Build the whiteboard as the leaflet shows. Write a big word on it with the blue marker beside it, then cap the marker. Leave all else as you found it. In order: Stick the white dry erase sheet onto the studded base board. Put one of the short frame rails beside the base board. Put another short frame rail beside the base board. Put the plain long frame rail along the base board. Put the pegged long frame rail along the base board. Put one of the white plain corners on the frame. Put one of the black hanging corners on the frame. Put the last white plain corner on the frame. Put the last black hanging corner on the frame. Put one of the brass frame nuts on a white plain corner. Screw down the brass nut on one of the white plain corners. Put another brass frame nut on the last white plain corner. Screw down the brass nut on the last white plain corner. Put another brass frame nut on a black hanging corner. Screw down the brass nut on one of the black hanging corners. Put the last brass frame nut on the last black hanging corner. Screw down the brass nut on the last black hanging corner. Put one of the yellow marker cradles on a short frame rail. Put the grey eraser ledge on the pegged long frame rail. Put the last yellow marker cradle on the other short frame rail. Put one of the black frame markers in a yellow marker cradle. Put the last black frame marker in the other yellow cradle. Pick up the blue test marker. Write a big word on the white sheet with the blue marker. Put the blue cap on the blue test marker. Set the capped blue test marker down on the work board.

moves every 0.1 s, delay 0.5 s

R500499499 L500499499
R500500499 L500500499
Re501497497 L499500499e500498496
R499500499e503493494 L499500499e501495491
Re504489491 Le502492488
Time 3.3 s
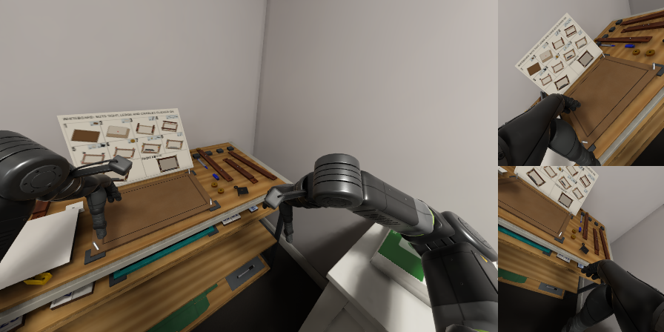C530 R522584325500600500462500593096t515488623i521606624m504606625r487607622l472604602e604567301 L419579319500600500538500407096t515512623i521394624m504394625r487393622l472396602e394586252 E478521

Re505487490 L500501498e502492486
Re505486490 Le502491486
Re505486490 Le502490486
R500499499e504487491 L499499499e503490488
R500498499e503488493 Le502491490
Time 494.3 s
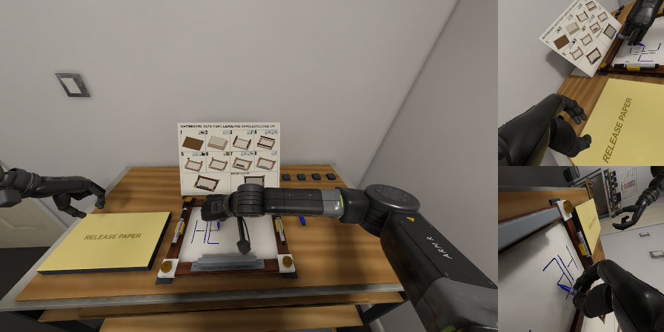C536 R473615338497584555400500495006t515536624i524557625m506558625r490543556l478542551e576571309 L381597329500600500451500413026t515474624i523433625m506432625r490460566l479461559e362550232 E492530

R509499493
R522499483
R532499476
R536499473
R528501479
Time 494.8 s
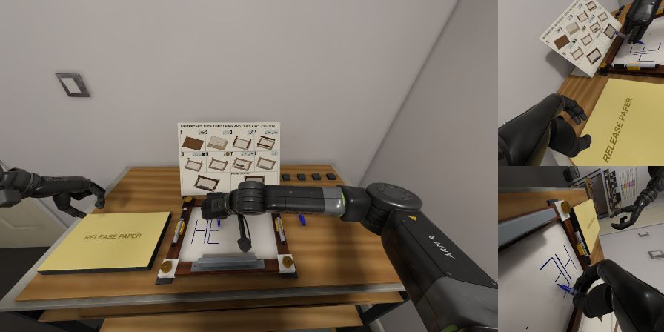C536 R473614338497584554400500495006t515536624i524557625m506558625r490543556l478542551e576571309 L381597329500600500451500413026t515474624i523433625m506432625r490460566l479461559e362550232 E492530

R514505489
R499506497
R487503499
R480500499
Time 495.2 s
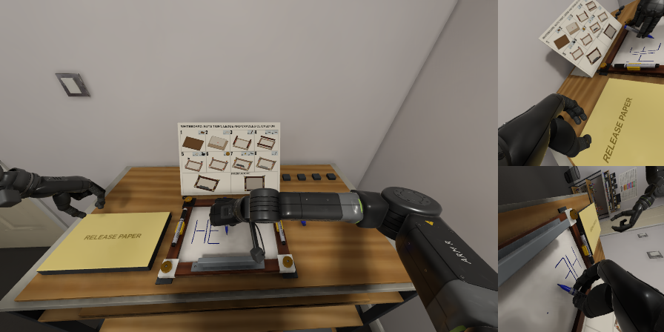C536 R483614330497584555400500495006t515536624i524557625m506558625r490543556l478542551e587571304 L381597329500600500451500413026t515474624i523433625m506432625r490460566l479461559e362550232 E492530

R479499498
R484499501
R492499508
R498499519e496493503
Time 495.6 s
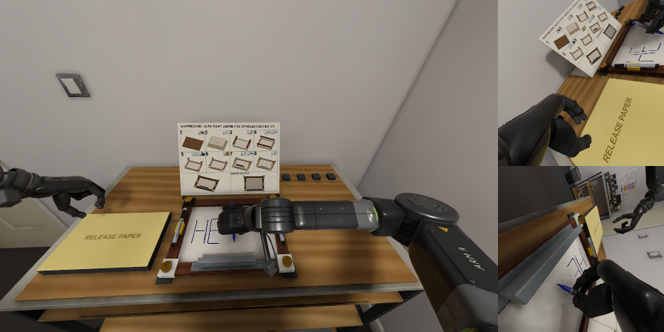C536 R485616327497584554400500495006t515536624i524557625m506558625r490543556l478542551e589573303 L381597329500600500451500413026t515474624i523433625m506432625r490460566l479461559e362550232 E492530

R500499530
R500498537
R499499539
R499498534
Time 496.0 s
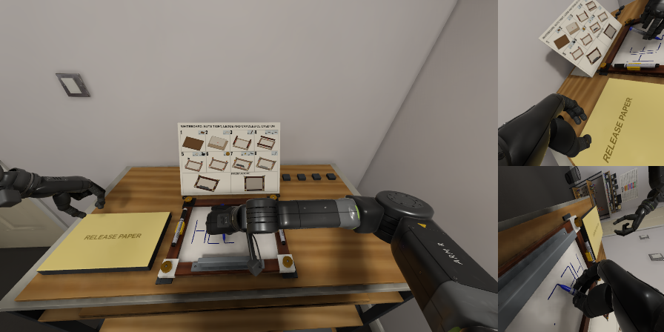C536 R478616329498584554400501495006t515536624i524557625m506558625r490543556l478542551e581574306 L381597329500600500451500413026t515474624i523433625m506432625r490460566l479461559e362550232 E492530

R500499523
R501496513
R501493505
R505492496
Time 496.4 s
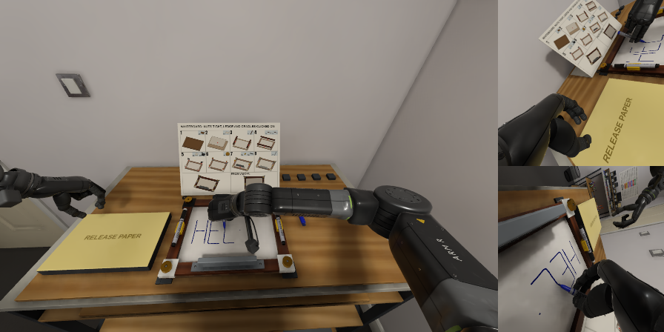C536 R477616343497584554400500495006t515536624i524557625m506558625r490543556l478542551e579571308 L381598329500600500451500413026t515474624i523433625m506432625r490460566l479461559e362550232 E492530

R513495487
R523498479
R531500472
R534499468e535499484
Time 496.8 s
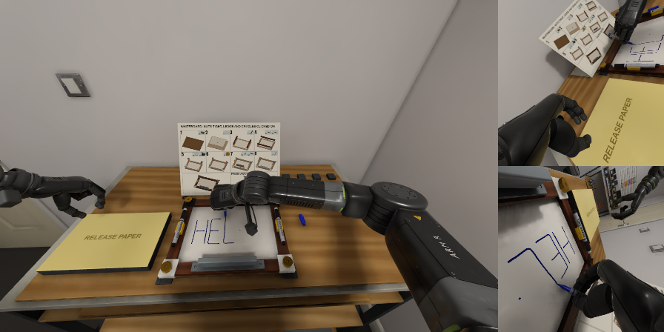C536 R477615350497584554400500495006t515536624i524557625m506558625r490543556l478542551e577569308 L381598329500600500451500413026t515474624i523433625m506432625r490460566l479461559e362550232 E492530

R534499466e535497482
R531499469
R527500474
R518502483
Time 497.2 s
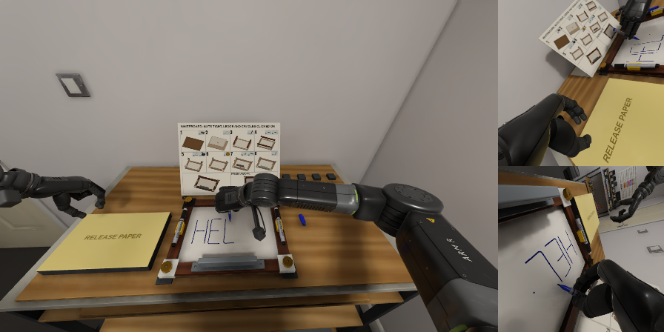C536 R485614342497584555400500495006t515536624i524557625m506558625r490543556l478542551e587570305 L381598329500600500451500413026t515474624i523433625m506432625r490460566l479461559e362550232 E492530

R509505492
R498506497
R488503499
R480500499
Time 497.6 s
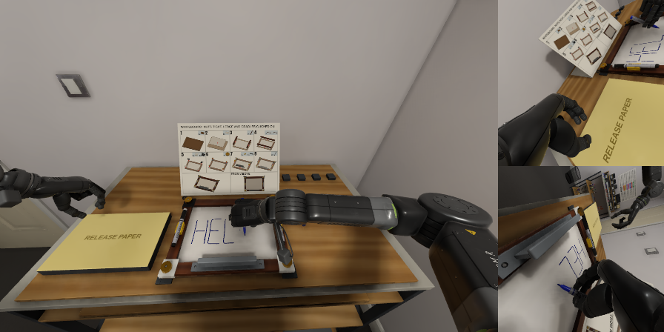C536 R496614331497584555400500494006t515536624i524557625m506558625r490543556l478542551e597569299 L381598329500600500451500413026t515474624i523433625m506432625r490460566l479461559e362550232 E492530

R478498498
R483498501
R492499508
R498499519
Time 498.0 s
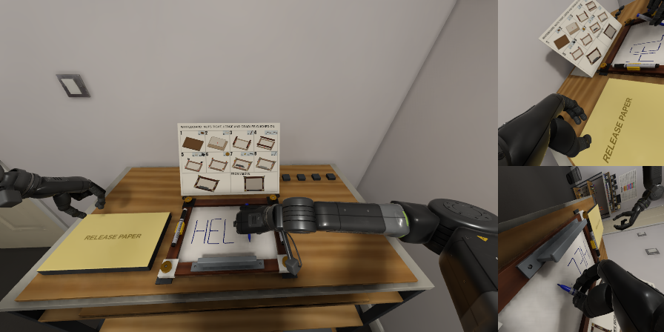C536 R497617328497584555400500495006t515536624i524556625m506558625r490543556l478542551e600571297 L381598329500600500451500413026t515474624i523433625m506432625r490460566l479461559e362550232 E492530

R500499530
R500499537
R499499539e491491507
R499498534e492492506
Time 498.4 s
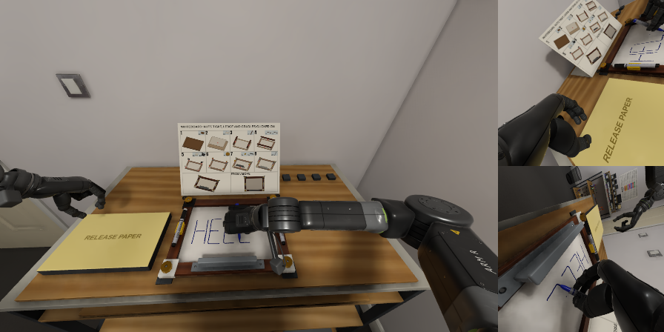C536 R490616329497584554400501495006t515536624i524557625m506558625r490543556l478542551e593572301 L381598329500600500451500413026t515474624i523433625m506432625r490460566l479461559e362550232 E492530

R500498524e493495504
R501497513e496497502
R501494505e498496502
R501493500
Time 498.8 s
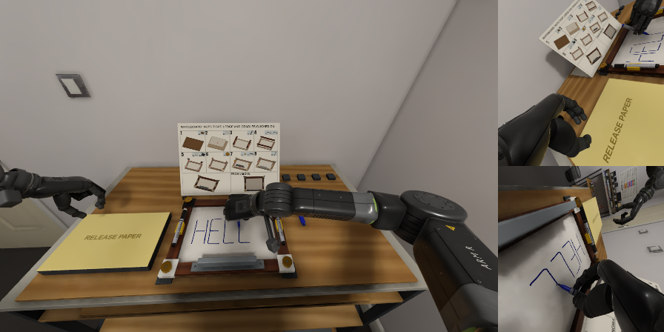C536 R489617342497584554400500495006t515536624i524556625m506558625r490543556l478542551e591570303 L381598329500600500451500413026t515474624i523433625m506432625r490460566l479461559e362550232 E492530

hold
hold
hold
R508499491
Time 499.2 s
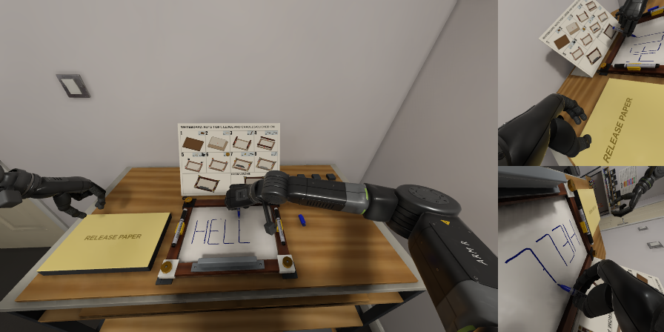C536 R489616351497584554400500494006t515536624i524557625m506558625r490543556l478542551e588568304 L381598329500600500451500413026t515474624i523433625m506432625r490460566l479461559e362550232 E492530

R515499482
R522499474i497487495m500489494
R527499469
R529499466
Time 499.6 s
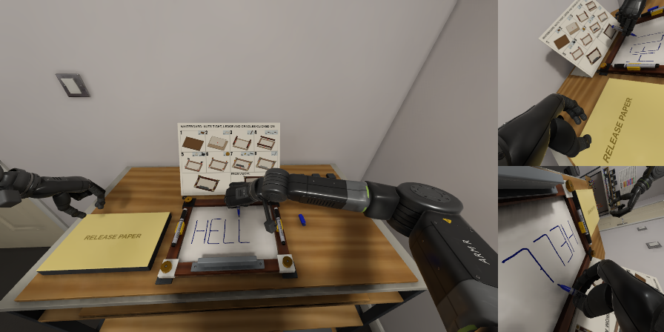C536 R489614351497584554400500495006t515536624i524557625m506558625r490543556l478542551e588567305 L381598329500600500451500413026t515474624i523433625m506432625r490460566l479461559e362550232 E492530

R528499467
R523499472
R519500478
R511503488i497488495m498491495
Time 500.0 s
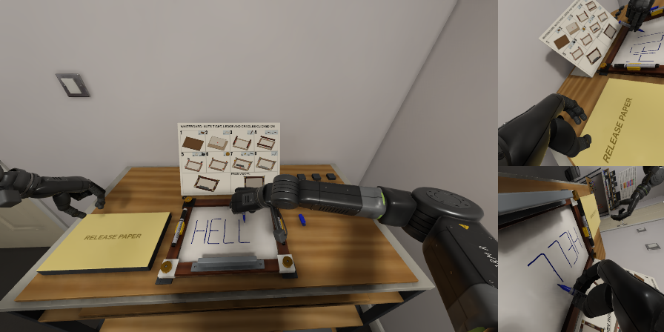C536 R495614343497584555400500495006t515536624i524556625m507557625r490543556l478542551e594567301 L381598329500600500451500413026t515474624i523433625m506432625r490460566l479461559e362550232 E492530

R504506495
R497505498
R493502499
R491500502
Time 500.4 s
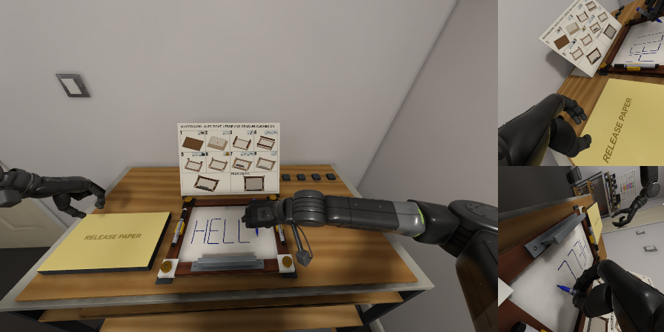C536 R506614331497584555400500495006t515536624i524556625m508557625r490543556l478542551e606567293 L381597329500600500451500413026t515474624i523433625m506432625r490460566l479461559e362550232 E492530

R492499505i499489496m499489495
R492499508
R493499511
R494499514e493497507
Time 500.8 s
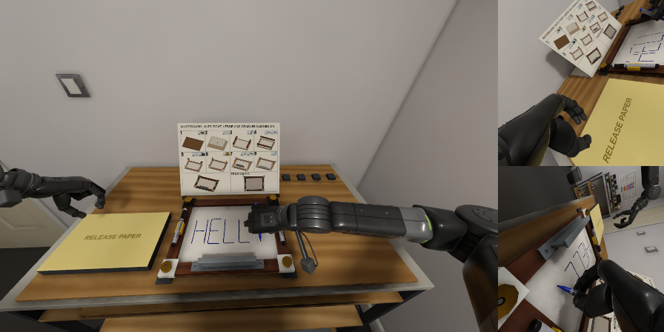C536 R506616328497584554400500494006t513536624i522556625m507558625r490543556l478542551e607569291 L381598329500600500451500413026t515474624i523433625m506432625r490460566l479461559e362550232 E492530

R496499515e492495507
R497499516
R498499518
R500499519
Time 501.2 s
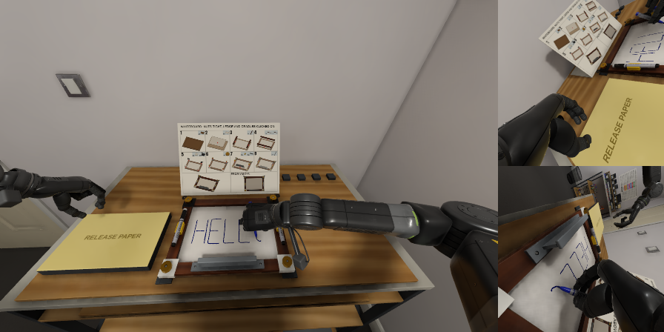C536 R503616331497584554400500495006t514536624i524556625m507558625r490543556l478542551e605569294 L381598329500600500451500413026t515474624i523433625m506432625r490460566l479461559e362550232 E492530

R501499518t506522491i497488495
R503499518
R505499517
R506499515
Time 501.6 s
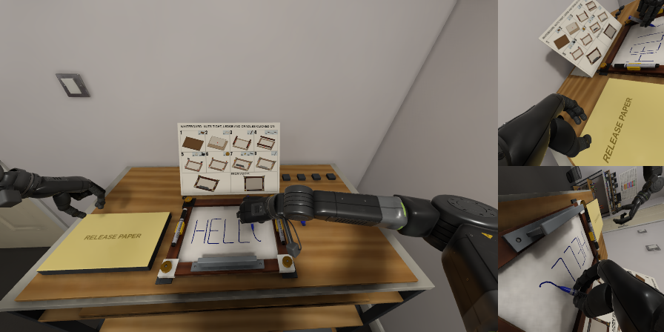C536 R501616338497584554400500495006t514536624i524556625m507558625r490543556l478542551e602568297 L381598329500600500451500413026t515474624i523433625m506432625r490460566l479461559e362550232 E492530

R507499512
R508499510
R510500508
R510500504
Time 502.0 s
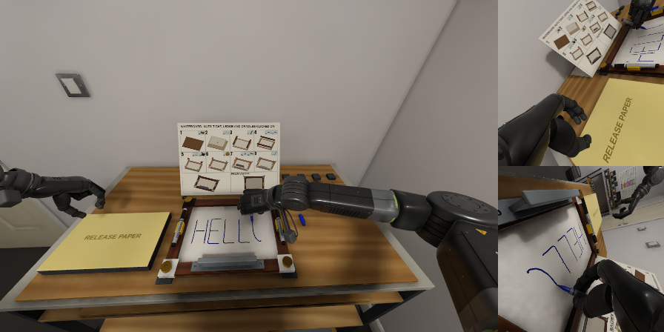C536 R501616347497584554400500494006t515536624i523556625m507557625r490543556l478542551e599566298 L381598329500600500451500413026t515474624i523433625m506432625r490460566l479461559e362550232 E492530

R510499501
R507496499
R503493497
R501494487t502522491
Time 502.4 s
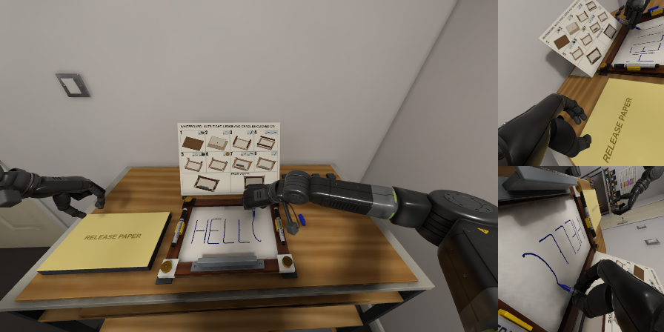C536 R504616351497584554400500494006t516536624i523557625m507557625r490543556l478542551e600566298 L381598329500600500451500413026t515474624i523433625m506432625r490460566l479461559e362550232 E492530

R500496474
R499498462
R499498455e510502491
R500500458e508502492
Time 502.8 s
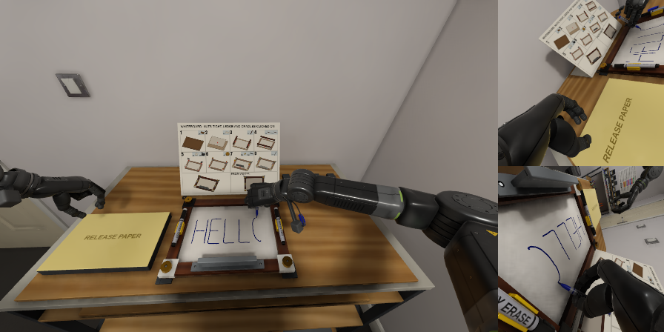C536 R506615351497584554400500495006t516536624i523557625m507556625r490543556l478542551e602565297 L381597329500600500451500413026t515474624i523433625m506432625r490460566l479461559e362550232 E492530

R500500466
R500503481
R501506493
R504505499
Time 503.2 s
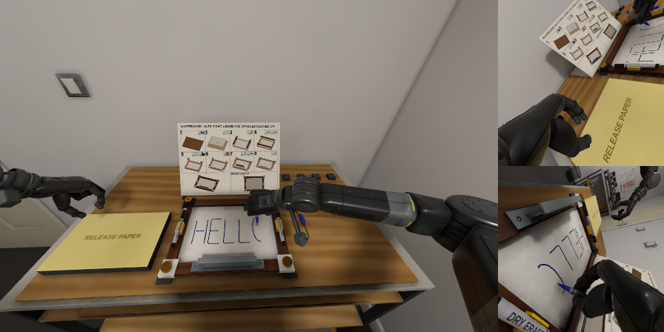C536 R506614340497584555400500495006t516536624i523557625m507557625r490543556l478542551e605566294 L381598329500600500451500413026t515474624i523433625m506432625r490460566l479461559e362550232 E492530

R508502500
R510500502
R510499505
R509499509
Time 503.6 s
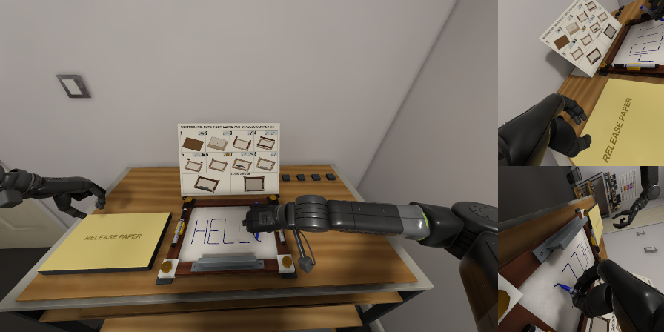C535 R506616329497584555400500495006t516536624i523557625m507557625r490543556l478542551e607567292 L381598329500600500451500413026t515474624i523433625m506432625r490460566l479461559e362550232 E492530

R508500512
R507500515
R505499516
R503499518
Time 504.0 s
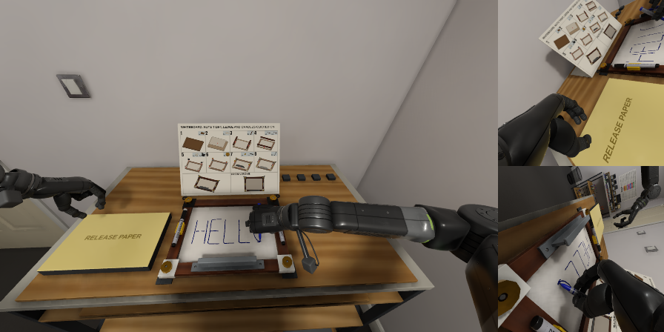C535 R508616329497584554400500495006t515536624i523557625m507557625r490543556l478542551e609568290 L381598329500600500451500413026t515474624i523433625m506432625r490460566l479461559e362550232 E492530

R502499518
R500499518t502522491i499488495
R499499518
R497500518
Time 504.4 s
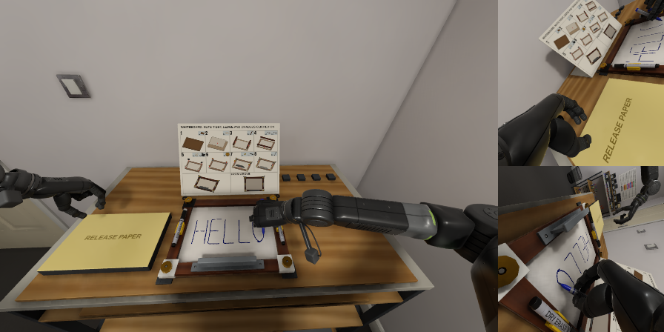C535 R511616336497584554400500495006t515536624i523557625m507557625r490543556l478542551e610566290 L381598329500600500451500413026t515474624i523433625m506432625r490460566l479461559e362550232 E492530

R496499517
R494499514
R494499512
R493499509e491497508
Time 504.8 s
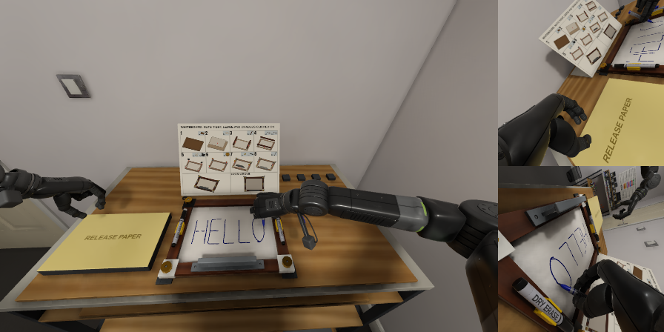C535 R511616343497584554400500495006t515536624i524556625m507557625r490543556l478542551e608565292 L381598329500600500451500413026t515474624i523433625m506432625r490460566l479461559e362550232 E492530

R492499506
R492499502
R492498500
R496495499
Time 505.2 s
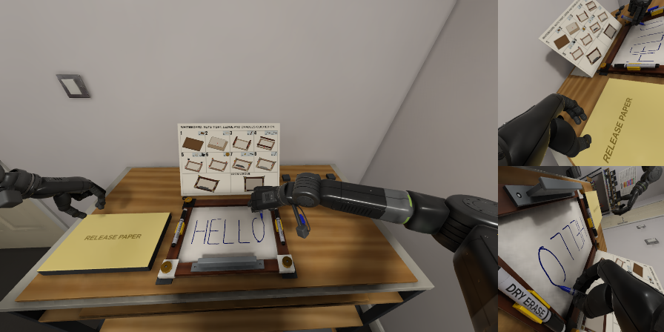C536 R508617350497584554400500494006t514536624i524556625m507557625r490543556l478542551e604565295 L381598329500600500451500413026t515474624i523433625m506432625r490460566l479461559e362550232 E492530

R499493499
R501494499
hold
hold
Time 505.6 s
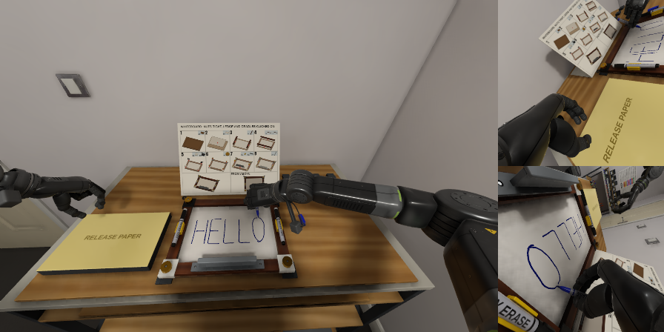C536 R505616352497584554400500495006t514536624i524556625m507557625r490543556l478542551e601565298 L381598329500600500451500413026t515474624i523433625m506432625r490460566l479461559e362550232 E492530

R501494500 L509499500500501500500
R503488500500501500500t505523491i497490496 L520500501500503500500
R510480499498503500500 L535502502500506500500
R518475499496505500500 L546504502500508500500
